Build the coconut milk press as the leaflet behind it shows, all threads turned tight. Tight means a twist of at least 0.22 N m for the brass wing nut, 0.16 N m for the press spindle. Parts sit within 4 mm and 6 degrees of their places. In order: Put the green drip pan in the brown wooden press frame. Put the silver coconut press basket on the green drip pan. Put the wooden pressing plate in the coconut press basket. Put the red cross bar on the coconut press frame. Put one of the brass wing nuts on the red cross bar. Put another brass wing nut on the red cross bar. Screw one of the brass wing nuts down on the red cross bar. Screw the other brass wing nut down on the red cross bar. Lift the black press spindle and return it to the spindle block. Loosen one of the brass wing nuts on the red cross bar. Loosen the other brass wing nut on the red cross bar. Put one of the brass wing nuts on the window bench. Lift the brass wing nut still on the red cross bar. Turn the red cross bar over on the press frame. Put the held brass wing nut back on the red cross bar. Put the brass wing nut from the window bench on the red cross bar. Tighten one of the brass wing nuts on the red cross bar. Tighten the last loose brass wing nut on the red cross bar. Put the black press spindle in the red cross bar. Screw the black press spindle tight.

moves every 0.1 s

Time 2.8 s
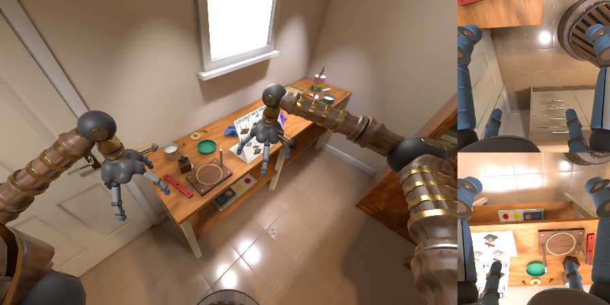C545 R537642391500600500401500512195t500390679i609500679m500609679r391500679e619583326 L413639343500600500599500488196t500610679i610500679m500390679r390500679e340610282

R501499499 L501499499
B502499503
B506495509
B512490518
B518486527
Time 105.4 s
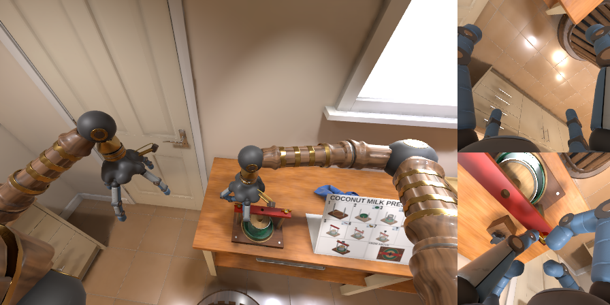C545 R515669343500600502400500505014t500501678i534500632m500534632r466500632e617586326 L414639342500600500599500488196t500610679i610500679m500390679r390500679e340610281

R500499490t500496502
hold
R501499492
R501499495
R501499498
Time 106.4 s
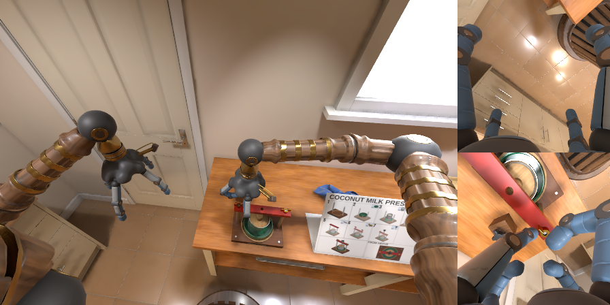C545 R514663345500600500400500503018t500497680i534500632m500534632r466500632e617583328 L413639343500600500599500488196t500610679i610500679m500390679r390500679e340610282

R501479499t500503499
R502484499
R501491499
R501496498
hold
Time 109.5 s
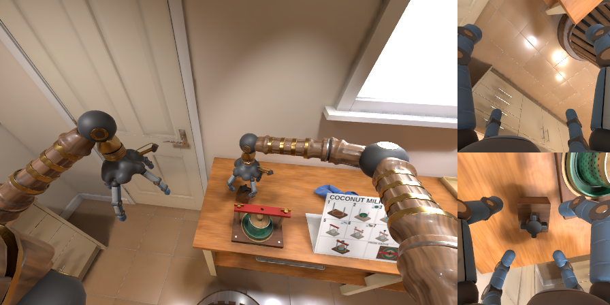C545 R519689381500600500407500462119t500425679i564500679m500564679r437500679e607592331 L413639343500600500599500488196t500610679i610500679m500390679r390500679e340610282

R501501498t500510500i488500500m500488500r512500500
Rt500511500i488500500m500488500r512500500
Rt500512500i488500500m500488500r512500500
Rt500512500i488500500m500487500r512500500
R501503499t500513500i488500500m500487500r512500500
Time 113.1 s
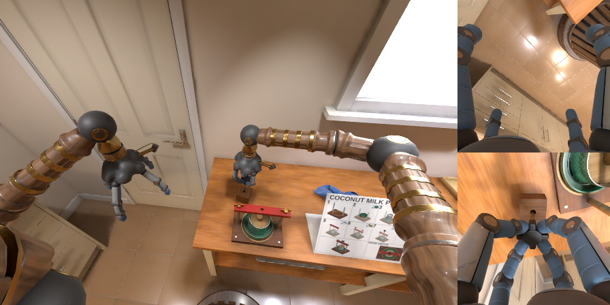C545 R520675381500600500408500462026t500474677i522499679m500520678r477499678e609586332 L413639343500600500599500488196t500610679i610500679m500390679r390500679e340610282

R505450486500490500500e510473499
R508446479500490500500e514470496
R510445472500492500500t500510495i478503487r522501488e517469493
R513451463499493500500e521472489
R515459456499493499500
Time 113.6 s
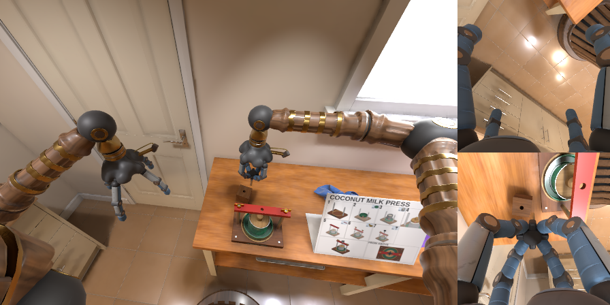C545 R524647366500600501415501447026t500474677i522499678m500520678r477499678e620569327 L414638343500600500599500488196t500610679i610500679m500390679r390500679e340610282

R517472449499493499500
R518484445499493500500e526493481
R517498449499494500500e523499482
R515509457499495500500e516504486
R509514472499496500500
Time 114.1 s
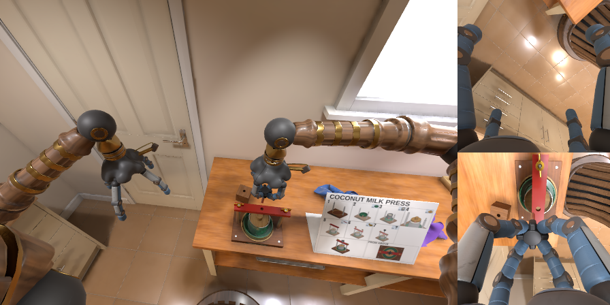C545 R532644341501600502422502437026t500474677i522499678m500520678r477499678e632565318 L413638343500600500599500488196t500610679i610500679m500390679r390500679e340611283

R504513487499497500500
R502509495
R501502499
hold
hold
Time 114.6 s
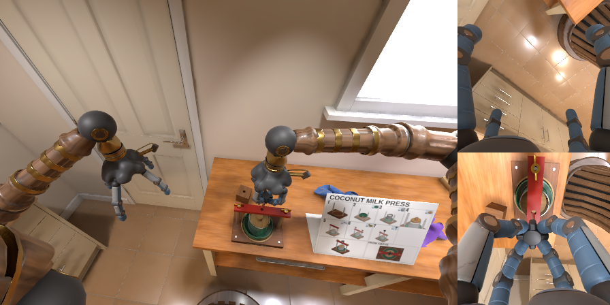C545 R533647339501600501423501436026t500474677i522499678m500520678r477499678e634568316 L413639343500600500599500488196t500610679i610500679m500390679r390500679e340610282

hold
hold
R501500499
R501503498499500500500
R501504498
R501504498
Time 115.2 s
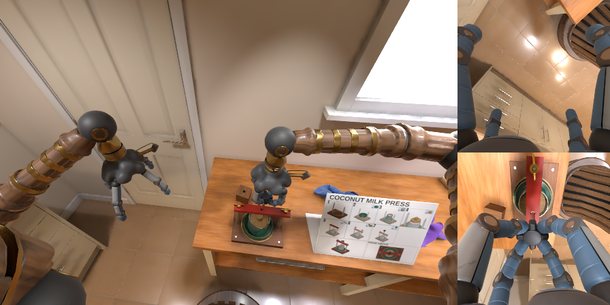C545 R533649339501600500423501436026t500474677i522499678m500520678r477499678e634569317 L413639343500600500599500488196t500610679i610500679m500390679r390500679e340610282

R501504498
R501505498
R501505499
R501504499t500509495i478502487r523501487
R501504499
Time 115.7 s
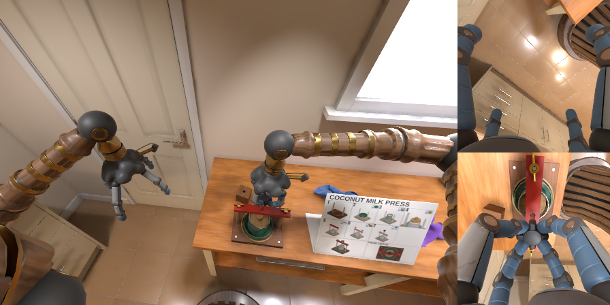C545 R533652339501600500423501436026t500474677i522499678m500520678r477499678e633571317 L413639343500600500599500488196t500610679i610500679m500390679r390500679e340610282

R501504499
R501504498
R501505498
R501505499
R501504499
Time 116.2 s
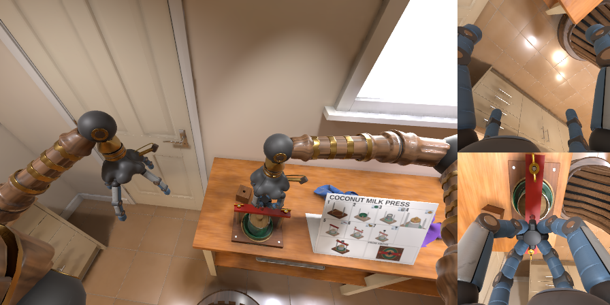C545 R533655339501600500423501436026t500474677i522499678m500520678r477498678e633573317 L413639343500600500599500488196t500610679i610500679m500390679r390500679e340611282

R501504498
R501504498
R501504499
R501505499
R501505499
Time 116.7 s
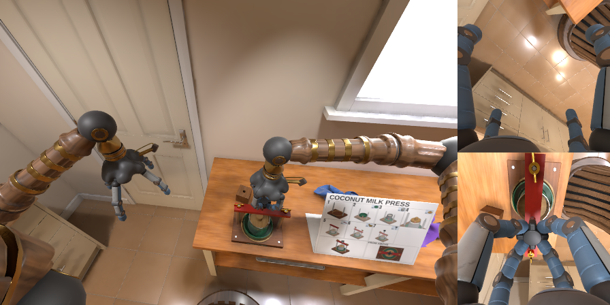C545 R533658339501600500423501436026t500474677i522499678m500520678r477498678e633575317 L413639343500600500599500488196t500610679i610500679m500390679r390500679e340611282

R501504499
R501504499
R501504498e499500501
R501504498
R501504499
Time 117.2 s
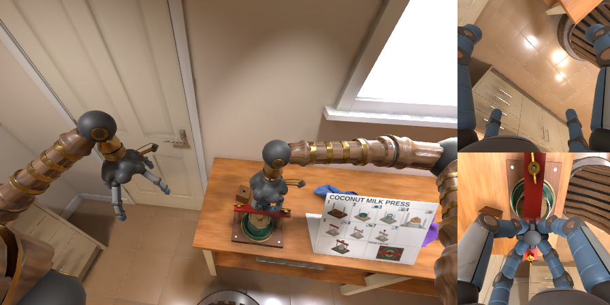C545 R533660338501600500423501436026t500474677i522499678m500520678r477498678e633575317 L413639343500600500599500488196t500610679i610500679m500390679r390500679e340610282

R501504499
R501505499
hold
R501501498
hold
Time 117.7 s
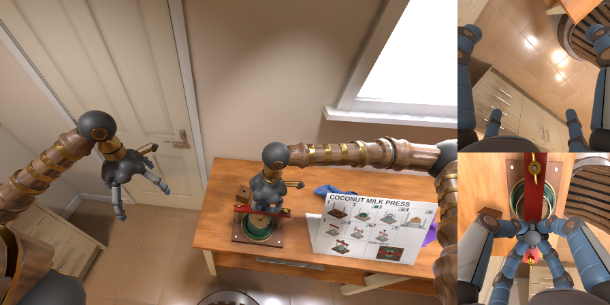C545 R533663339501600500423501436026t500474677i522499678m500520678r477498678e633577317 L413639343500600500599500488196t500610679i610500679m500390679r390500679e340610282

hold
hold
R501492499
R501485499
R501482499
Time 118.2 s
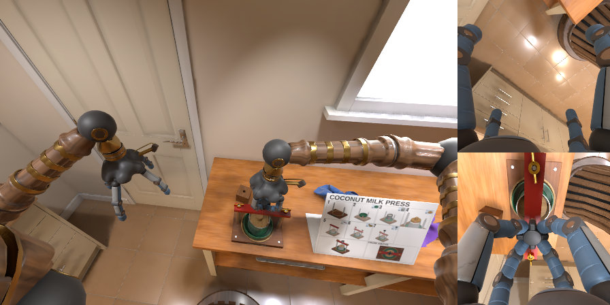C545 R533658338501600500423501436026t500474677i522499678m500520678r477498678e633575317 L413639343500600500599500488196t500610679i610500679m500390679r390500679e340610282

R501481499
R501480499
R501480498e499487501
R501482498t500508496i477501487m501482489r524502486e501489500
R501486499e501492500
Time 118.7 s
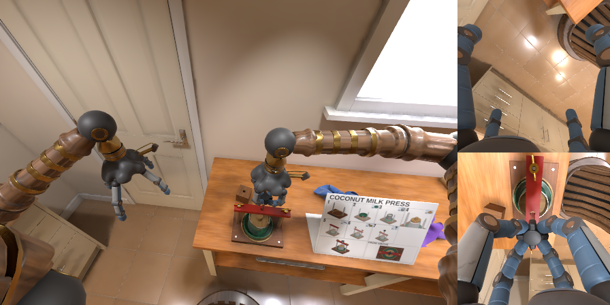C545 R533649338501600500423501436026t500474677i522498678m500520678r478499678e634569317 L413639343500600500599500488196t500610679i610500679m500390679r390500679e340611282

R501493499e500494501
Re499499501
R501499499
hold
hold
R501502498
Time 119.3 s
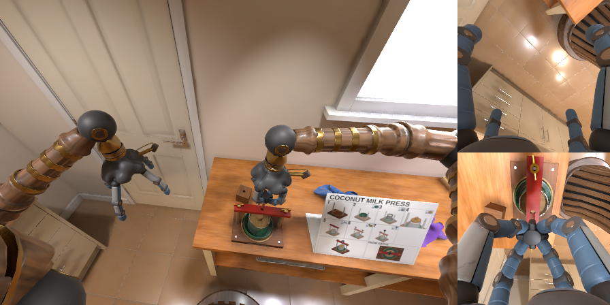C545 R533647339501600500423501436026t500474677i522498678m500519678r478499678e633567317 L413639343500600500599500488196t500610679i610500679m500390679r390500679e340610282

R501504498
R500504499
R500504499
R501504499
R501504499
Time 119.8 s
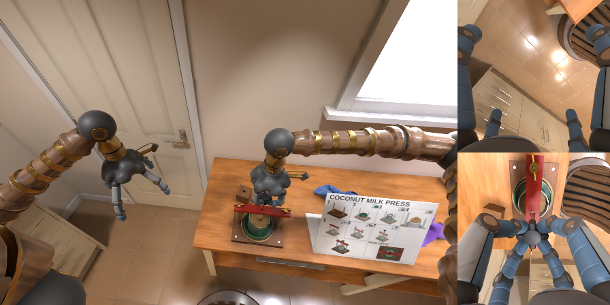C545 R532650339501600500423501436026t500474677i522498678m500519678r478499678e633569317 L413639343500600500599500488196t500610679i610500679m500390679r390500679e340610282

R501505499
R501505498
R501504498
R501504499
R501504499
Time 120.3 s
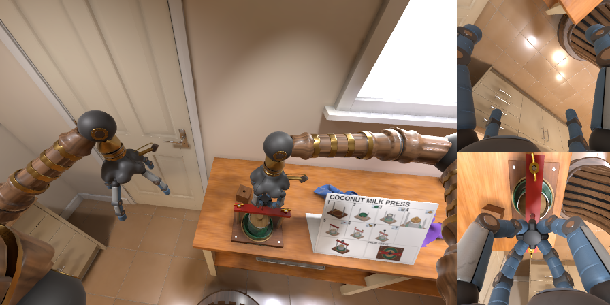C545 R532653339501600500423501436026t500474677i522498678m500519678r478499678e633571317 L413639343500600500599500488196t500610679i610500679m500390679r390500679e340610282

R501504499
R501504499i477502487m500483491r524501486
R501504498
R501505498
R501505499
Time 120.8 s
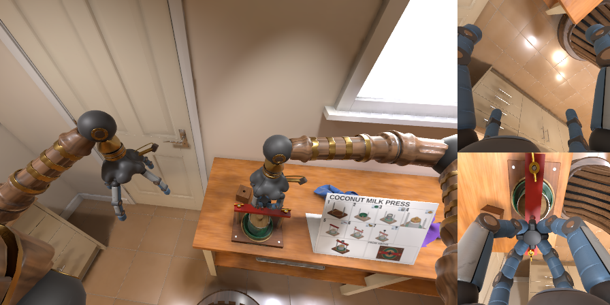C545 R533656339501600500423501436026t500474677i522498678m500520678r478498678e633573317 L413639343500600500599500488196t500610679i610500679m500390679r390500679e340610282

R501504499
R501504499
R501504499
R501504499
R501504498
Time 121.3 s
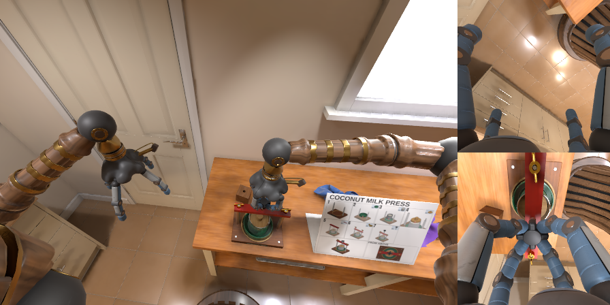C545 R532659339501600500423501436026t500474677i522498678m500520678r478498678e633575317 L413639343500600500599500488196t500610679i610500679m500390679r390500679e340610282

R501504498
R501505499
R501505499
R501504498
R501504498
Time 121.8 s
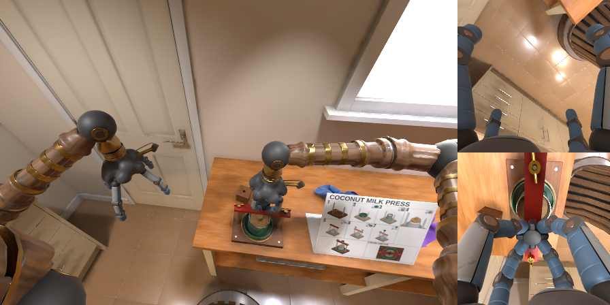C545 R533662339501600500423501436026t500474677i522498678m500520678r478498678e633577317 L413639343500600500599500488196t500610679i610500679m500390679r390500679e340610282

hold
hold
hold
R501492499e497493502
R501485499e498487502
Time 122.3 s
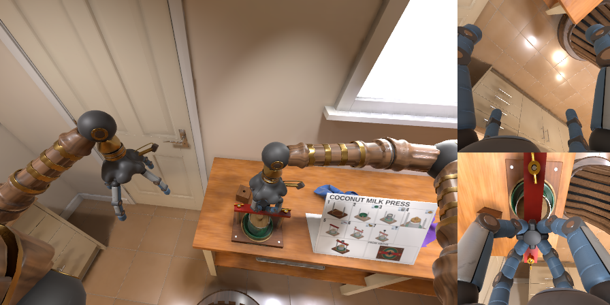C545 R533661339501600500423501436026t500474677i522498678m500520678r478498678e633576317 L413639343500600500599500488196t500610679i610500679m500390679r390500679e340610282

R500482499e500488501
R501481499e501490500
R501480498
R501480499
R501483499
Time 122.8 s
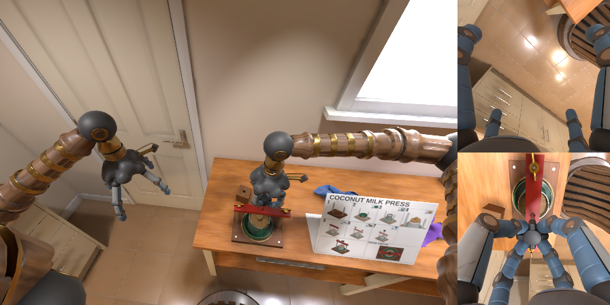C545 R532651339501600500423501436026t500474677i522498678m500520678r478498678e633570317 L413639343500600500599500488196t500610679i610500679m500390679r390500679e340611282

R501487498
R501492498
hold
hold
hold
hold
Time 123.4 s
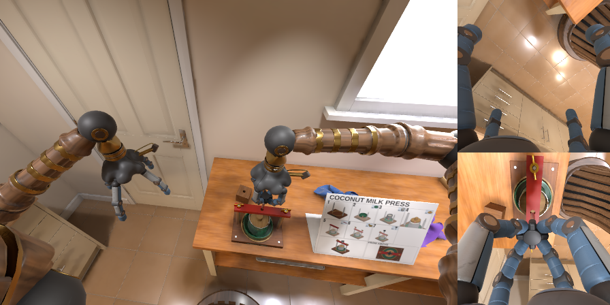C545 R532648339501600500423501436026t500474677i522498678m500520678r478498678e633568317 L413639343500600500599500488196t500610679i610500679m500390679r390500679e340611282

hold
Ri476503486r525500485
R501500499
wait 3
R501500498
R501503498500500499500
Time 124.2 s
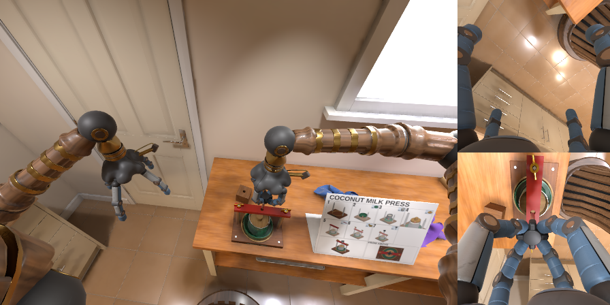C545 R532648339501600500423501436026t500474677i522499678m500520678r478498678e633568317 L413639343500600500599500488196t500610679i610500679m500390679r390500679e340611282

R501505498
R501504499
R501504499t499507497i476502486m501483490r525501485
R501505499
R501505498
